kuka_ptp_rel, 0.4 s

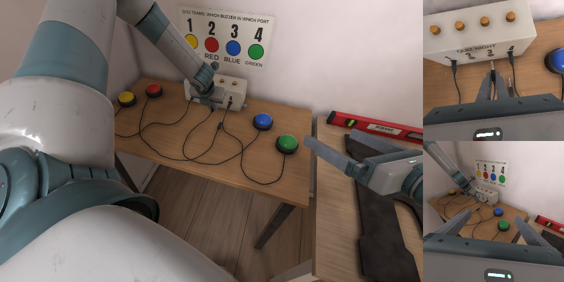R joints 32 13 -23 138 -132 86 12, 537 26 281, 49 78 -39, 81 -57 -12, 128. L joints -60 134 15 105 51 -31 -76, 646 483 57, 44 16 -88, 35 -94 0, 13. Torso joints 699. Base. Camera 115 51 640, 49 41 -77, 64 -77 0

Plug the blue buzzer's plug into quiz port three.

L: PTP_REL {A1 -0.31, A2 1.34, A3 -0.61, A4 -2.21, A5 2.07, A6 1.90, A7 -1.23}
L: GRIP(0.2)
